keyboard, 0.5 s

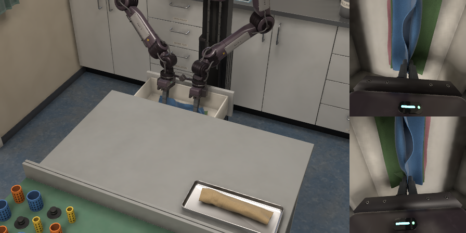R -65 1327 1805, -10 97 -22, -41 -24 -88, 4. L 85 1327 1735, -10 97 -22, 41 24 88, 4. Base. Camera 2069, -1 62 78, 100 1 0

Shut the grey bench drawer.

R> d4 r1 w8 i4 l2 z37 L> d3 w8 i4 l2 z36
